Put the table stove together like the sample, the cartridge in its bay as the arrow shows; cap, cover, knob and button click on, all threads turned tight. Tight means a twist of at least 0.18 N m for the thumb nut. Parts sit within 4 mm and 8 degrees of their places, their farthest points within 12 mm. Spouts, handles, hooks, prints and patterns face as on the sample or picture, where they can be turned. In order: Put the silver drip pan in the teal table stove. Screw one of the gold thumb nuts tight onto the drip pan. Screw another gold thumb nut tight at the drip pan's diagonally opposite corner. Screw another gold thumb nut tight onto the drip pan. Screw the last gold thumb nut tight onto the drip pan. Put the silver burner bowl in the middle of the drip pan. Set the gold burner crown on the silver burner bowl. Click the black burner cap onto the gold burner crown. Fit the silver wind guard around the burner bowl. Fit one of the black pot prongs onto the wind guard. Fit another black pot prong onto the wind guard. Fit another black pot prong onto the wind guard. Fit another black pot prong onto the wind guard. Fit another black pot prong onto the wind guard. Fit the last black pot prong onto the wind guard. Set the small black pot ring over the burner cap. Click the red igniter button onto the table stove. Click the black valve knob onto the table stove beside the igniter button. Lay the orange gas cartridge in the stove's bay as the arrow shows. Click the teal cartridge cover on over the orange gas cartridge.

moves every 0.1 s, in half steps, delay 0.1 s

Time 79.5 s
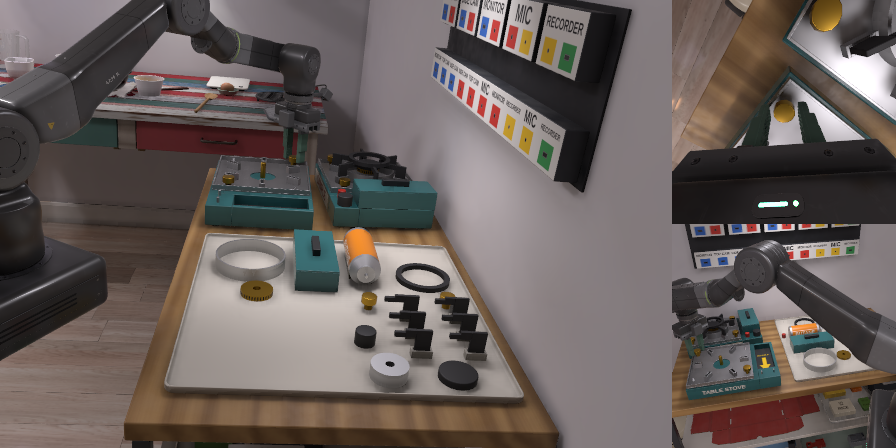C522 R486609623500600500587500451033e428520557

R498498498500378500500
R498498500500378500500
R498498500500380500500
R498498498500380500500
R498498498500380500500
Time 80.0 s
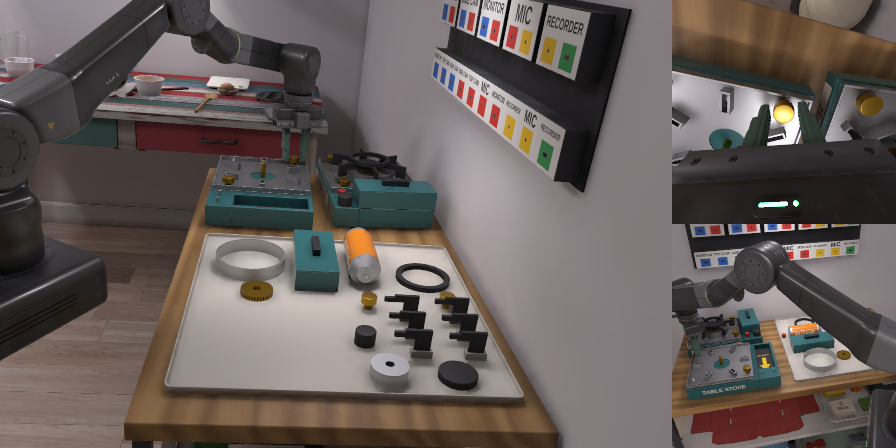C522 R486609623500600500582500557033e428520557

R500498498500380500500
R500498500502380500500
R498498498502380500500
R498498498500380500500
R498498498500378498500
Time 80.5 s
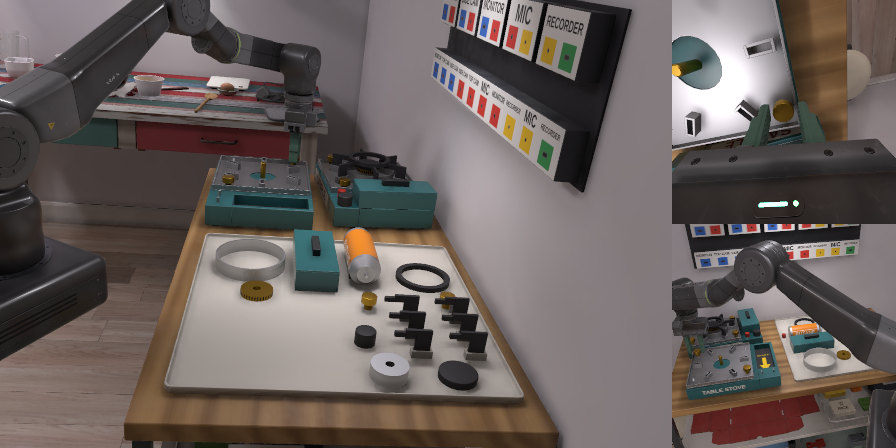C522 R486609623500600500485500599033e428520557

R498500500500386500467
R498498498500430500500
R500500498500474500500
hold
hold
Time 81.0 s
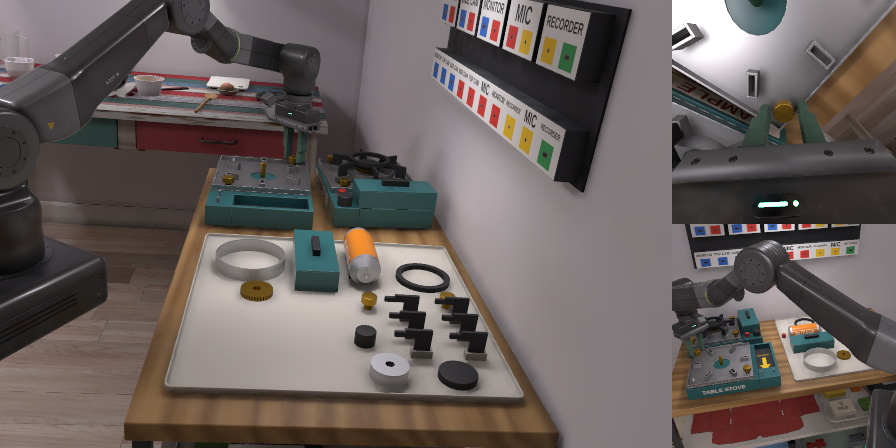C522 R486609623500600500427500569024e428520557

hold
R498498500500510500500
R498498500500550500500
R498498498500594500500
R498498498500616500500
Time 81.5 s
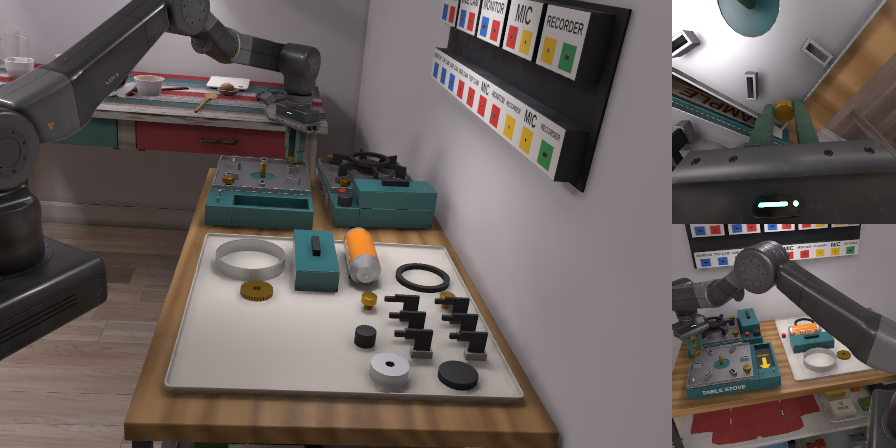C522 R486609623500600500447500585023e428520557

R498498498500620500500
R498498500500620500500
R498498500500620498500
R498498500500622498500
R498498500500622500500
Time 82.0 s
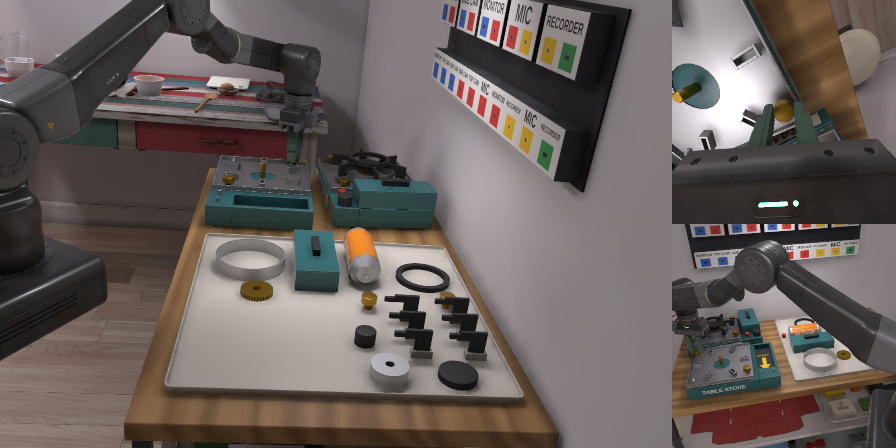C522 R486609623500600500552500585023e428520557

R498498500502620500500
R498498500502620500500
R498498500500620500500
R498498500500620500500
R498498500500622500500
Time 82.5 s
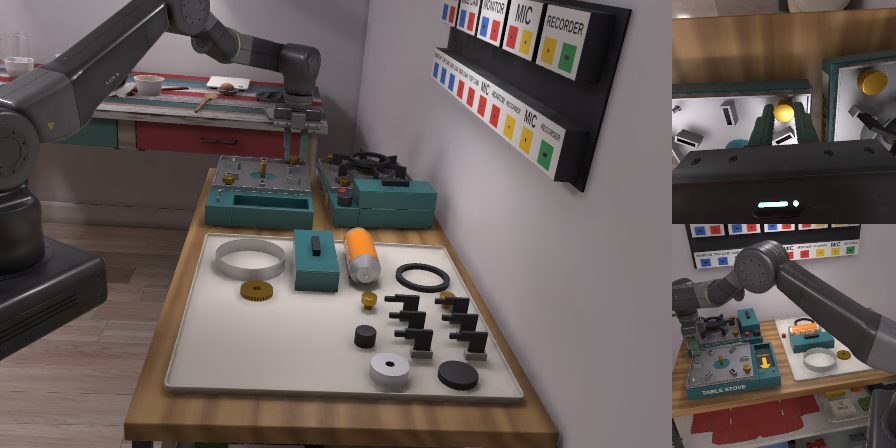C522 R486609623500600499599500490023e428520557

R500498500500622498500
R500498500500620498500
R500498500500620498500
R500498500500620498500
R500498500500620498500
